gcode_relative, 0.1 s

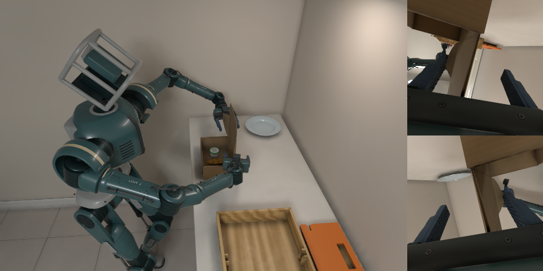R 511 221 963, -8 94 -34, -100 -9 0, 90. L 436 453 963, 48 -81 -34, 86 51 -2, 90. Base. Camera 602 -775 1825, -19 78 -60, 97 24 0

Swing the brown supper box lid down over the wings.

T1 G91 G1 X-9.7 Y3.5 Z0.0
T2 G91 G1 X-6.2 Y-8.6 Z-0.4
